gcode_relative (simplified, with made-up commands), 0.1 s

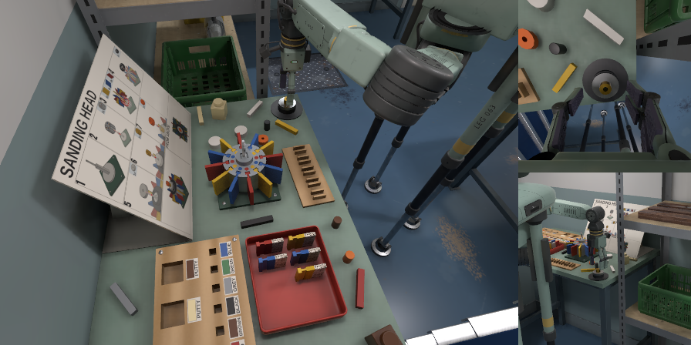R 477 -250 869, 0 0 -100, -52 -85 0, 70. Base. Camera 939 286 1392, -34 -51 -79, -83 56 0

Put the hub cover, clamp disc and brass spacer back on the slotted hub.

G91 G1 X-0.1 Y-0.1 Z-3.1
